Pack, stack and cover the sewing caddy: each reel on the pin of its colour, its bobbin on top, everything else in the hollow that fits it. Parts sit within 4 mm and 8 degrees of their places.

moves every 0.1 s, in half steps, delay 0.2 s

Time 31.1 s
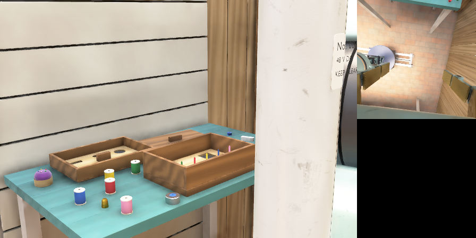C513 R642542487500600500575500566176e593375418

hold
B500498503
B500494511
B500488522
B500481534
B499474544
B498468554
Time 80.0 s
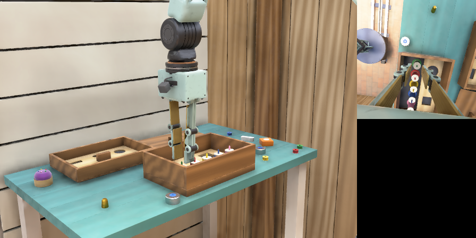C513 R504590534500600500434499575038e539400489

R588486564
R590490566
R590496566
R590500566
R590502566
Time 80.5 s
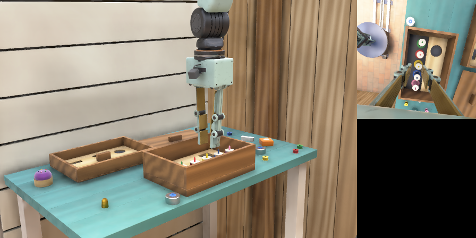C513 R526585550499600499434500575038e556399498

R590504566
R590508564
R590514564
R590518566
R590522564
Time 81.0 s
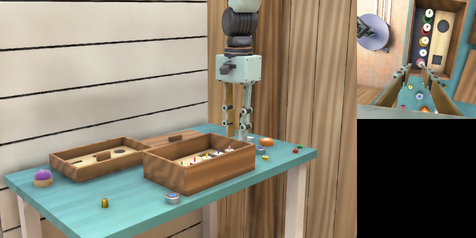C513 R549586567498600499434500575038e571402508

R583528559
R572536553
R553540540
R532538523
R514528510
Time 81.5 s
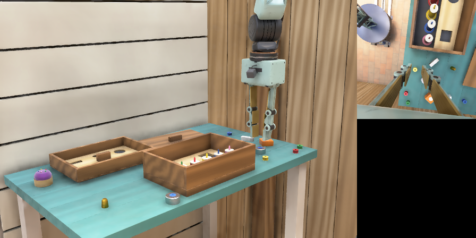C513 R570593582499600499434500575038e583411519

hold
hold
hold
R500502500
R500502500
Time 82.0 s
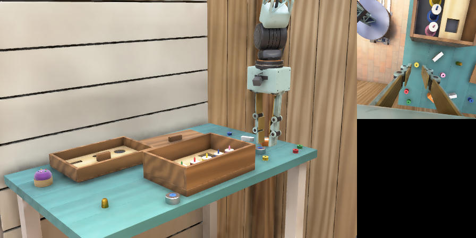C513 R573597584500600500434500575038e584413521

hold
hold
R500518498
R498536498
R498552498
R500552500
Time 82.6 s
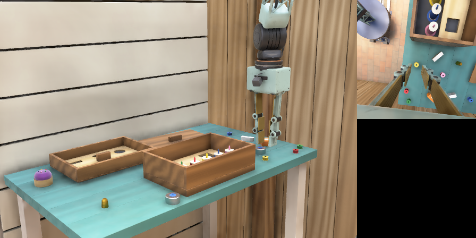C513 R573598584500600500434500575038e583414522

R500546500
R500534500
R500516500
hold
hold
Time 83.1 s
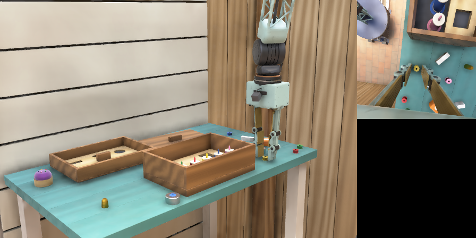C513 R572611584500600500434500575038e582422529

R500500500500500500478
hold
hold
hold
R500496498
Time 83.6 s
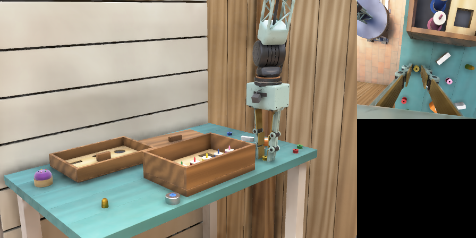C513 R572611584500600500434500575020e582422529

R497474496
R491448493500500500496
R473424482
R455418471
R436424458
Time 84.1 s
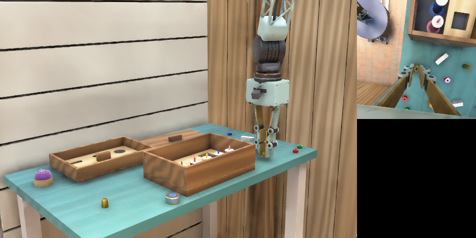C513 R571604583500600500434500575019e581415523

R425438450
R414456446498498500500
R409466442
R409476438
R407484439
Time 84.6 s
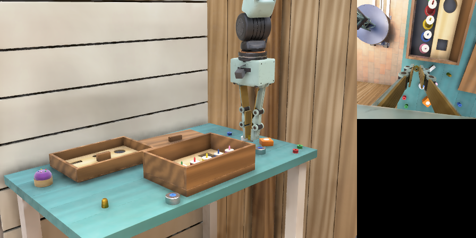C513 R553587571501600501433499574019e570402507

R407494439
R407502441
R415510443
R427516451
R448524466
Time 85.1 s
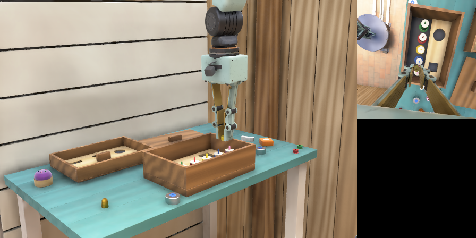C513 R530585555501600501433500574019e555400498

R468526479
R486520490
hold
hold
hold
